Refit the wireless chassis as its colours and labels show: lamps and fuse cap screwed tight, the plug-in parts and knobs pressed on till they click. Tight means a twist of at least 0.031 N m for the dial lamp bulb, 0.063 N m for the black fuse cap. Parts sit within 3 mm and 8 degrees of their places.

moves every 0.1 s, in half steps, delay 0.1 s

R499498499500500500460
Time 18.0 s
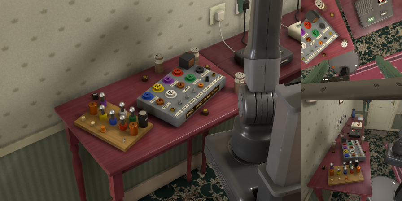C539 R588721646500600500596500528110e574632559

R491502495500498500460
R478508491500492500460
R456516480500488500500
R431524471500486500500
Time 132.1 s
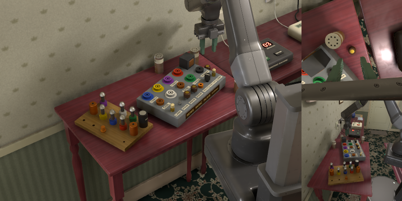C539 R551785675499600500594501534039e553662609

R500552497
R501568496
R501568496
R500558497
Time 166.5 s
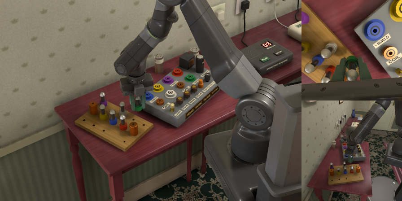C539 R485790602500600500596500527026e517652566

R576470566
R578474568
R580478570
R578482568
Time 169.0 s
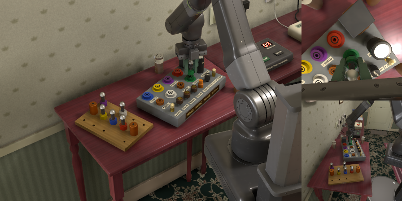C539 R531787644500600500596500527026e542652593

R500508497
R500510497
R501510499
R501510499
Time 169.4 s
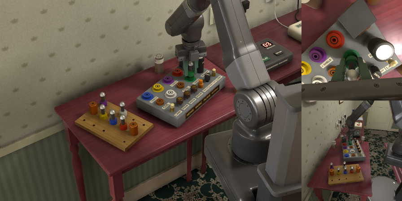C539 R531790644500600500596500527026e541654594

R501510499
R501510499
R501512499
R501518499
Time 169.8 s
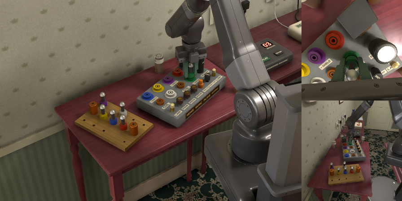C539 R531791644500600500596500527026e540654595

R501522499
R501526499
R501530499
R501536499
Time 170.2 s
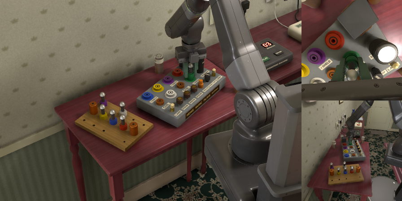C539 R531791644500600500596500528026e540655595

R500502503500500500500
R500502500
hold
hold
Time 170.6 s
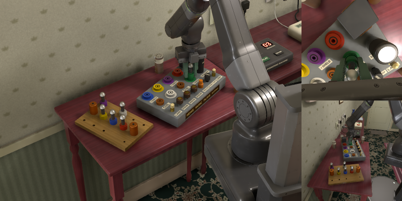C539 R531791644501600500596500528026e540655595

hold
hold
R501500499
hold
hold
R501498499500500503512
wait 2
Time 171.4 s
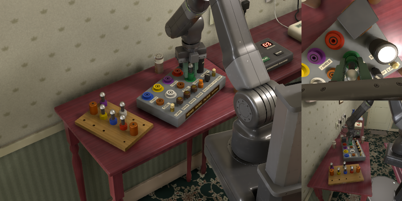C539 R531791644500600500596500528026e540654595

hold
hold
hold
hold
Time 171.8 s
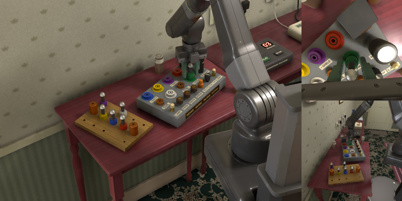C539 R531791644499600500596501527038e541654595

R501484499
R501468499
R501442499
R501424499
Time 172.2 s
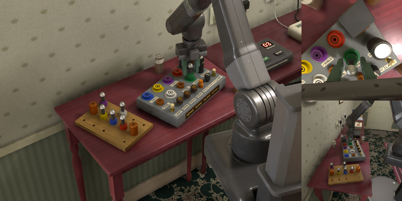C539 R531784644499600500596501528038e543650590

R497428494
R488442489
R462464476
R438482458
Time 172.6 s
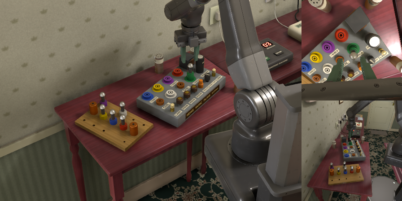C539 R527771642499600500596501527038e546644581

R422494449
R416502443
R415510442
R415512442500500500500
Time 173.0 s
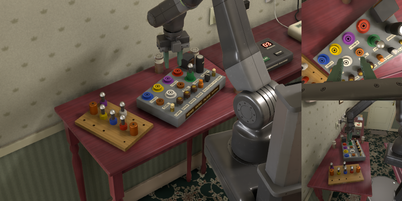C539 R509771630500600500596500528038e538644575

R416512443
R416514443
R418514442
R418516442
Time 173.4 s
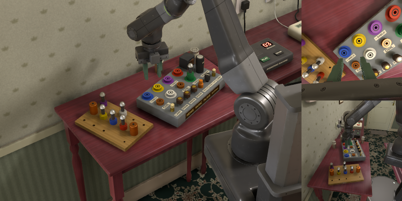C539 R490775617500600500596500528038e528646569

R418518444
R419522446
R428526451
R438528458
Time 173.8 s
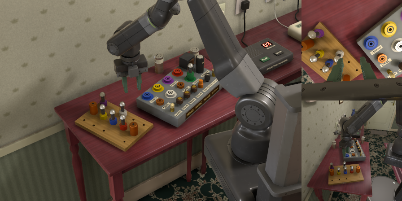C539 R472780605500600500596499527038e517651564

R460526473
R483522486
R496510496
R501502499
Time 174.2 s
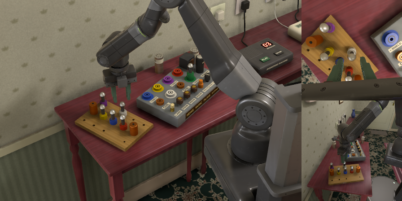C539 R466785601500600500596500528038e511654563

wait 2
R501498499
hold
R503504500
R504514501
R504530501
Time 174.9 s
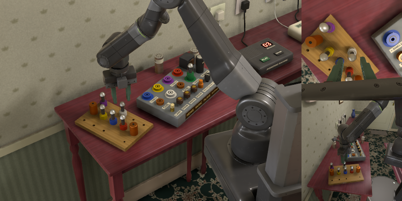C539 R467786601500600500596500528038e511655564

R504548501
R503556500
R501550499
R501538499
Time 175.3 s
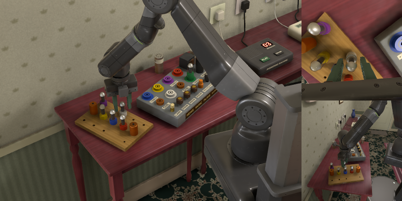C539 R467798602500600500596500528038e504661566

R503524500
R503512500
hold
hold
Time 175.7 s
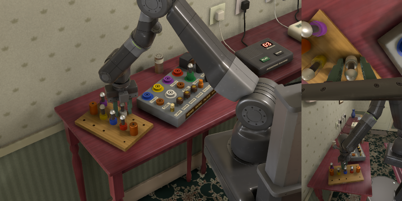C539 R467801602500600500596500528038e502664568

R501496499500500500479
hold
hold
hold
hold
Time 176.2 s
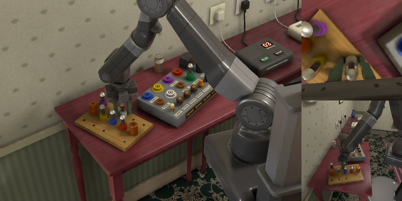C539 R467801602500600500596500528027e502664567

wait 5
R503498500
hold
hold
hold
R503486500
R506470500
R521454506
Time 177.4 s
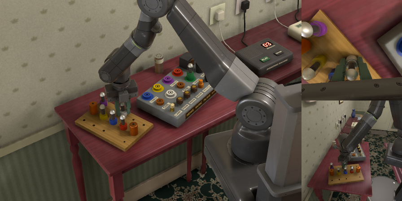C539 R467799602500600500596500528026e504662567

R540444513
R563446524
R580458532
R590470535
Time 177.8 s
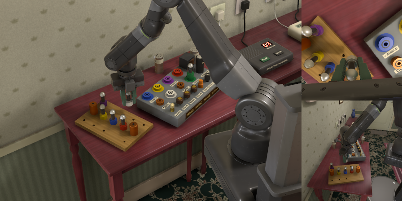C539 R477788606500600500596500528026e516653568

R593476535
R596482535
R594488537
R586498534
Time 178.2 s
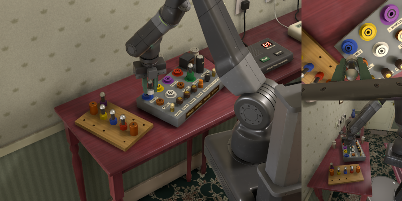C539 R498784614500600500596500528026e528647572

R576506527
R550514517
R524516509
R509512503
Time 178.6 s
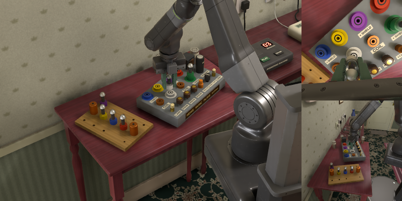C539 R511786620500600500596500528026e531648577

hold
hold
hold
hold
R500502497
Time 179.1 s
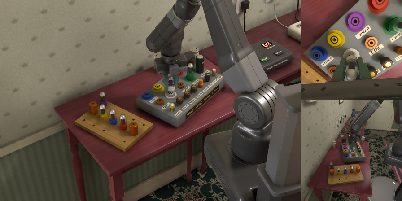C539 R511787620500600500596500528026e531648578

R500506497
R501508499
R501508499
R501510499
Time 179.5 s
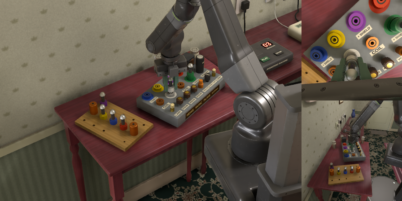C539 R511789620500600500596500528026e530649579

R503512500
R503510500
R501508499
R501512499
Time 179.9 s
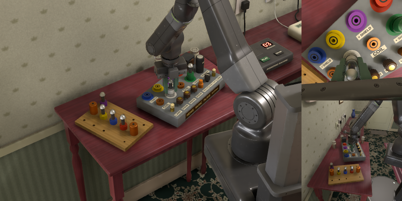C539 R511790620500600500596500528026e529650580

R501518499
R503522500
R503526500
R503530500
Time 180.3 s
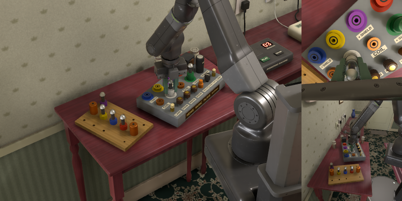C539 R511791620499600500596500528026e529650580

R503536500
R500502503
R501502501
hold
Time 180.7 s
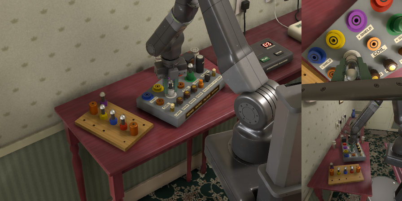C539 R511791620500600500596500528026e529650580

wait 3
R503500500
hold
hold
R503500500500500500512
hold
R503498500500500497500
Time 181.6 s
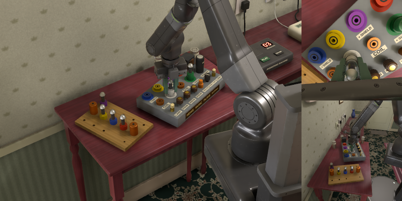C539 R511791620499600500596500527026e529650580

hold
hold
R501500499
hold
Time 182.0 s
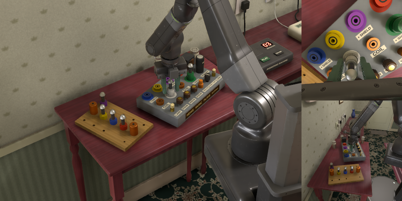C539 R511791620501600500596499527038e529650580

hold
hold
R501484499
R501468499500500503500
R501442499
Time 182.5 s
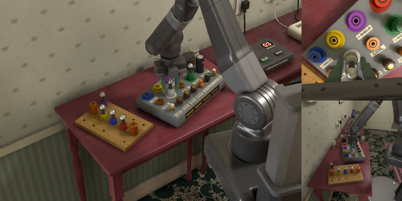C539 R511787620500600500596500527038e531648578

R501424496
R494424489
R485438478
R468462456
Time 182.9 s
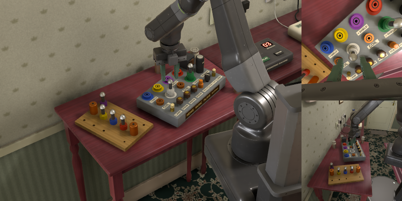C539 R509772618499600500596500527038e539641568

R450484434
R441502423
R440512418
R441520420
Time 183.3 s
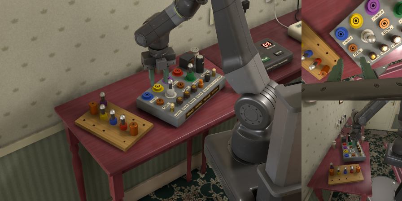C539 R497771602500600500596500527038e535640559

R440522421
R441526423
R443530424
R448534432
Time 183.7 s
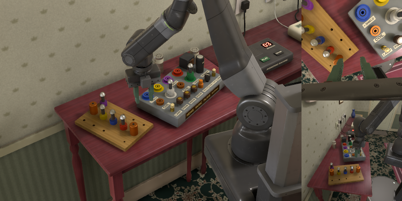C539 R484777584500600500596500527038e526642552

R459536445
R475532465
R488524483
R497514494
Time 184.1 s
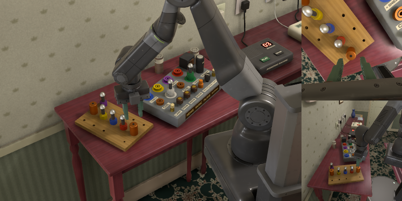C539 R477784576500600500596500527038e518646549

R501504499500498500500
hold
hold
R501514501
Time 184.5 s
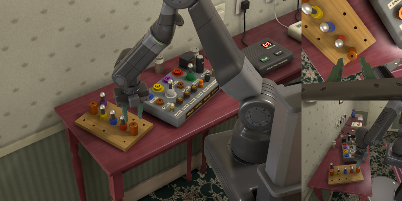C539 R477785576500600500596500528038e517647549

R503532503
R503550503
R503558500
R503548500
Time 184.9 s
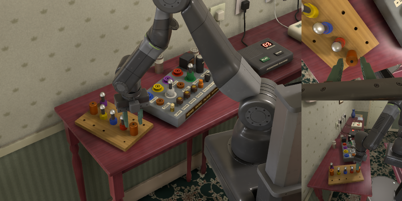C539 R477795576500600500596500528038e509653551

R503528500
R503510500
R503502500
hold
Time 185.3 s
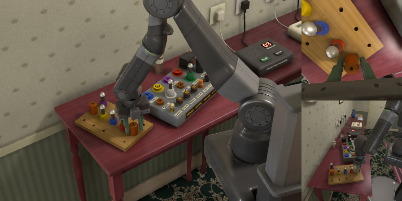C539 R478799576500600500596500528038e506655552

R501498499500502500481
hold
hold
R501500501
hold
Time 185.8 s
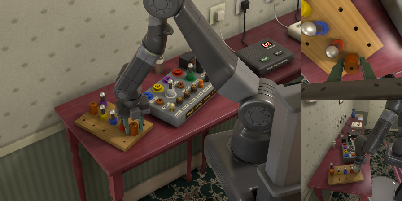C539 R477799576500600500596500527029e506655552

hold
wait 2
R503486500
R504470504
R518456519
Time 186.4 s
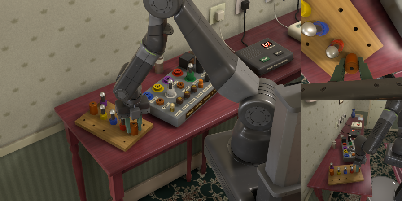C539 R477797576500600500596500527028e509653552

R534448540
R547450561
R556460572
R562468577
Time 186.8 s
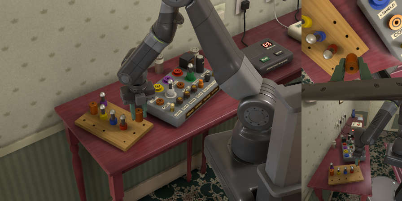C539 R485787587500600500596500527028e520646557

R562472577
R559484575
R551496565
R534508543
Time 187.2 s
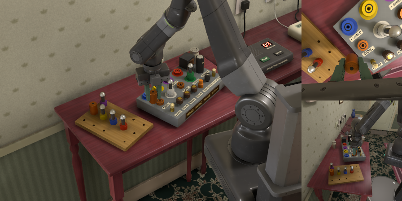C539 R498782603500600500596500527028e528645566

R516516521
R507512507
hold
hold
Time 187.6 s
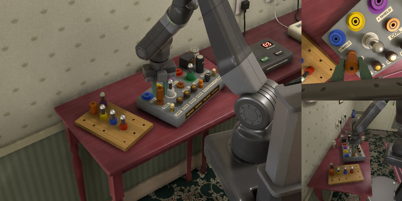C539 R501785608500600500596500527028e527646569

hold
R501500499
R500502497
R500504497
R501508499
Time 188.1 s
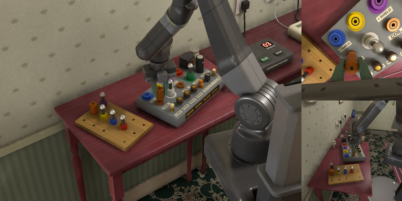C539 R501785608500600500596500527028e527646569

R501510499
R503510497
R501510499
R503510500
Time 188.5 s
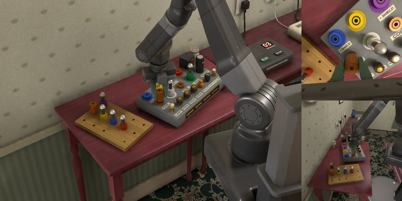C539 R501788607500600500596500527028e525648570

R503510500
R501512499
R501518499
R501522499
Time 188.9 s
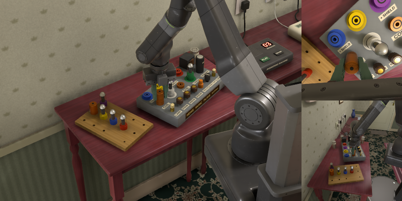C539 R501788607500600500596500527028e525648570

R503528500
R503532500
R503538500
R500500500500500500500
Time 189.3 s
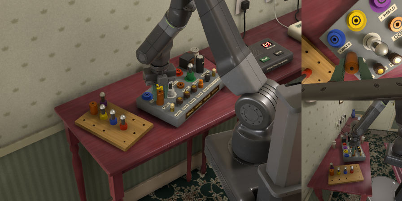C539 R501788607500600500596500528028e524648571

hold
hold
hold
hold
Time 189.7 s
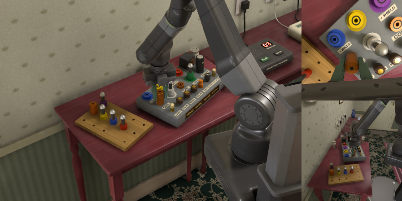C539 R501788607500600500596500527028e525648570

hold
R501498499
hold
hold
R501498499500500500511
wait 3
